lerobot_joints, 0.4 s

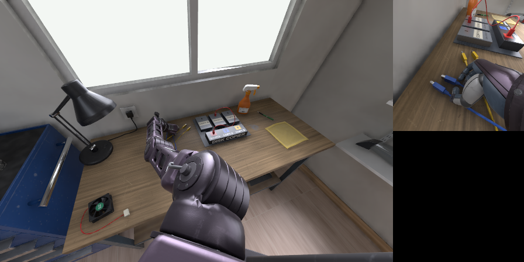R joints 46 24 72 36 -77 -60 123, 387 -639 0, 31 -40 -86, -90 -41 -13, 10, tips 14 24 90, 14 56 91, 6 37 62, -8 34 56, -18 33 50. Torso joints 712. Base. Head -75 46. Camera 71 -80 634, 18 -67 -72, -97 -25 0
{"j1.pos": 46.4, "j2.pos": 24.0, "j3.pos": 71.8, "j4.pos": 35.7, "j5.pos": -76.9, "j6.pos": -59.9, "j7.pos": 123.0, "grip.pos": 12, "thumb_x.pos": 14.4, "thumb_y.pos": 23.8, "thumb_z.pos": 90.5, "index_x.pos": 14.5, "index_y.pos": 55.5, "index_z.pos": 91.0, "middle_x.pos": 5.6, "middle_y.pos": 36.6, "middle_z.pos": 62.2, "ring_x.pos": -8.3, "ring_y.pos": 33.6, "ring_z.pos": 55.6, "little_x.pos": -17.8, "little_y.pos": 33.0, "little_z.pos": 50.3, "t1.pos": 711.6, "forward.pos": 0.0, "left.pos": 0.0, "turn_left.pos": 0.0, "pan.pos": -75.3, "tilt.pos": 45.9}

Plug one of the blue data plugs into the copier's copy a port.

{"j1.pos": 46.3, "j2.pos": 25.0, "j3.pos": 71.5, "j4.pos": 33.3, "j5.pos": -77.1, "j6.pos": -59.2, "j7.pos": 124.5, "grip.pos": 3, "thumb_x.pos": 14.4, "thumb_y.pos": 28.8, "thumb_z.pos": 90.5, "index_x.pos": 14.5, "index_y.pos": 49.6, "index_z.pos": 91.6, "middle_x.pos": 5.6, "middle_y.pos": 36.7, "middle_z.pos": 62.3, "ring_x.pos": -8.3, "ring_y.pos": 34.6, "ring_z.pos": 55.6, "little_x.pos": -17.6, "little_y.pos": 33.0, "little_z.pos": 50.4, "t1.pos": 711.4, "forward.pos": -0.1, "left.pos": 0.0, "turn_left.pos": 0.0, "pan.pos": -75.3, "tilt.pos": 45.9}
